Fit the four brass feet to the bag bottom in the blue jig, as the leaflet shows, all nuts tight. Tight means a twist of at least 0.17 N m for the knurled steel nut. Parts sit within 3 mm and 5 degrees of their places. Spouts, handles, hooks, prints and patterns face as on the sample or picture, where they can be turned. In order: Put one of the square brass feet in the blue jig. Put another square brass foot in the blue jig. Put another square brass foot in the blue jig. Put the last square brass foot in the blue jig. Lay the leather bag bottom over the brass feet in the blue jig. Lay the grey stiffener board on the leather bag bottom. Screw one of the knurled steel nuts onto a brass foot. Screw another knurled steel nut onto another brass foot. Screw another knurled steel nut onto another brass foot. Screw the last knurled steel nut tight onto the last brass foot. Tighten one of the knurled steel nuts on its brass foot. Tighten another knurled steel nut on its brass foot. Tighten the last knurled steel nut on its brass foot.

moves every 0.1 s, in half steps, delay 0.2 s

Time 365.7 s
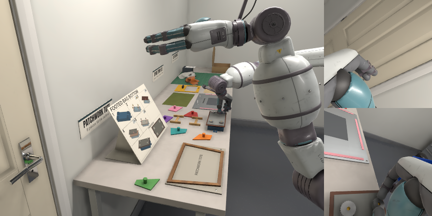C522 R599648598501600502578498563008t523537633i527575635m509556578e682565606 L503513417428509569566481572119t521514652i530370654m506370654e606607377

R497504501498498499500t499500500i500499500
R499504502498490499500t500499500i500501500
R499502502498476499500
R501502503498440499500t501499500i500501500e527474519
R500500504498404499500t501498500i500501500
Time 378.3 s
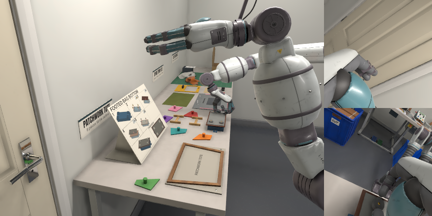C522 R598648597501600500592499460015t524534633i526583635m508554593e673556603 L503513417428509569566481572119t521514652i530370654m506370654e606607376

R500500500t501501500i500498500
Rt501504500i501495500
Rt500504500i501495500
Rt500504500i501495500
Rt500498500i500495500
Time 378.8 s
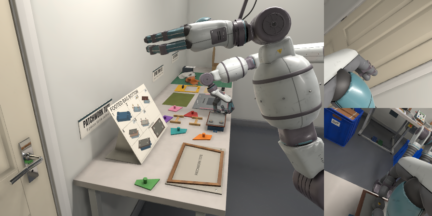C522 R598648597502600501592499460013t524535634i526581635m508554593e673556603 L503513417428509569566481572119t521514652i530370654m506370654e606607376

Rt500499499i500499499
Rt501503498i501497498m500500497
Rt501507497i501495497m500499496
Rm500500496
Rt501507498i501494498m500500496
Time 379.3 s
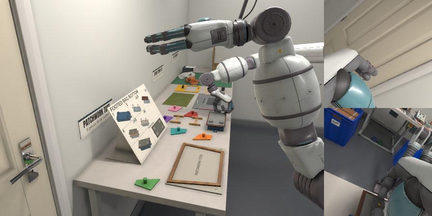C522 R598648597502600501591499460010t524535633i527577635m508554592e673556603 L504513417428509569566481572119t521514652i530370654m506370654e606607376

R500500500500504500500m500500496e502494501
R500500500500512500500i501493498m500500496e506494502
R500502500500528500500m500500496
R497502501499564502500m500500496
R497502503499598502500e551510524
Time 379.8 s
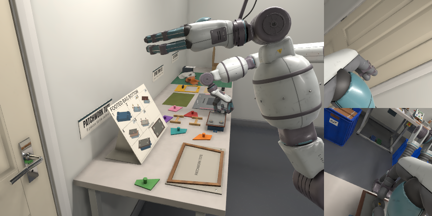C522 R598648597502600501590499456008t524537633i527576635m508554585e673555603 L503513417428509569566481572119t521514652i530370654m506370654e606607376

R499502504499614502500m500501497
R498502506499618502500e590500540
R498502506499620502500
R498502506499620504500e612490542
R500502506499616504500
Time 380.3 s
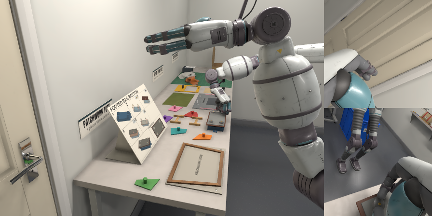C522 R597648597502600502530501405008t524537633i527576635m509555580e686557609 L503513417428509569566481572119t521514652i530370654m506370654e607607376

R500502506499610504500
R500502504498594506500e593476521
R500502504498578506500
R500502504499568504500
R503504503499564502500
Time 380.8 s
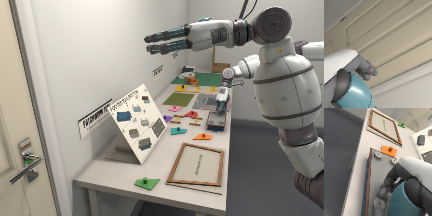C522 R597648598503600501437503422009t524537633i527576635m509555579e713553617 L504513417428509569566481572119t521514652i530370654m506370654e606607376

R501504503501556503500
R501504503501550503500
R501504503499548502500
R503504503499548502500
R502504501502548501500
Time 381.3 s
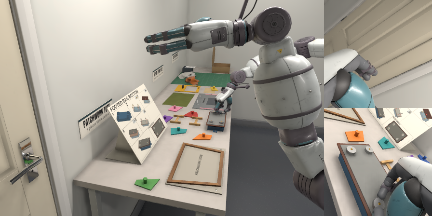C522 R597648598502600500406502466009t525537633i527576635m509555579e723548619 L504513417428509569566481572119t521514652i530370654m506370654e606607376

R502504501502548501500
R502504501500550500500
R501504503500550500500
R503504503502552501500
R504504501502560501500
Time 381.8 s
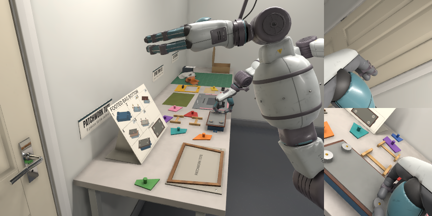C522 R598648598501600499400502509009t524537633i527576635m509555579e726548619 L504513417428509569566481572119t521514652i530370654m506370654e606607376

R502504501502572501500e469514496
R502504501503582499500
R502504501503596499500
R503504499503608499500e412528485
R503504499503616499500
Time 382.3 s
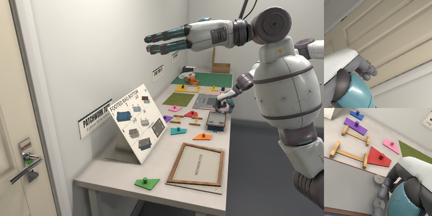C522 R598648599500600499422501563009t524537633i527576635m509555579e721551619 L504513417428509569566481572119t521514652i530370654m506370654e606607376

R503504499503618497500e390534469
R503504499501620496500
R501504498502620494500e396540459
R501504496502618494500
R499504497502612494500e422538458
